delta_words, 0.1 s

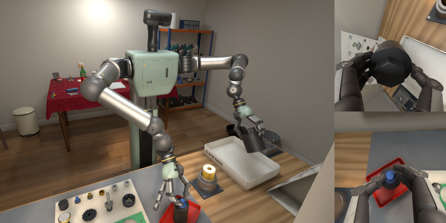R 82 600 500, 35 75 -56, -85 0 -52, 17, tips 0 -18 145, 23 15 147, 0 16 147, -23 100 131. L 432 458 768, 33 78 -54, -59 61 52, 84, tips 0 51 144, 23 -46 146, 0 -51 146, -23 -43 146. Base. Camera 710, 2 42 91, 100 -5 0

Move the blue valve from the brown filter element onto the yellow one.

R up 2 close 16t500504499i500497499m500497499r500498501 L right 0 close 15t500457490i500524497m500524498r500523497 B500500500
